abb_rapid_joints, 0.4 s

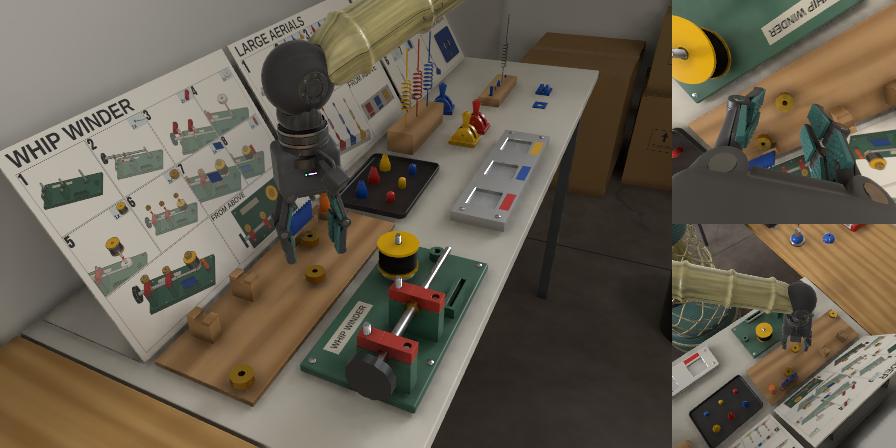R joints 104 9 58 70 115 68 -78, 878 66 77, 0 0 -100, 76 65 0, 58. Torso joints 575. Camera 557 653 537, 36 -75 -55, -91 -40 -5
MoveAbsJ [104.4,8.9,57.8,70.4,115.3,67.9,-77.9], vmax, fine, tool0;
g_MoveTo 58.0;
Set_torso [575.2];

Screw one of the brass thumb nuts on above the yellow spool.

MoveAbsJ [101.7,8.4,56.9,69.7,113.8,65.7,-77.4], vmax, fine, tool0;
g_MoveTo 43.7;
